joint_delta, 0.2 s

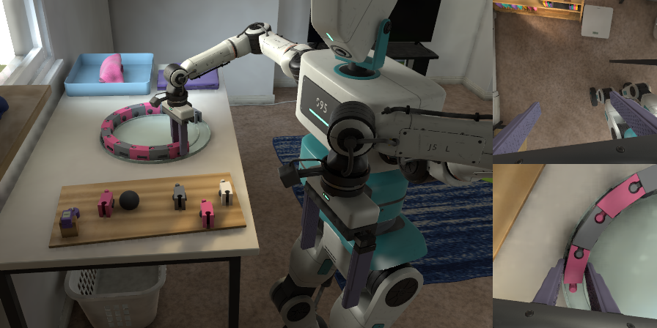R joints 61 91 -77 100 -92 74 -5, 352 -520 30, 0 0 -100, 26 -96 0, 38. L joints 2 119 16 122 124 -89 35, 319 353 276, 0 0 -100, 0 -100 0, 128. Torso joints 370. Base. Camera 663 817 821, -33 -78 -53, -93 36 3

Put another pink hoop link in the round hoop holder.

R500500500500500501500512 B500500500
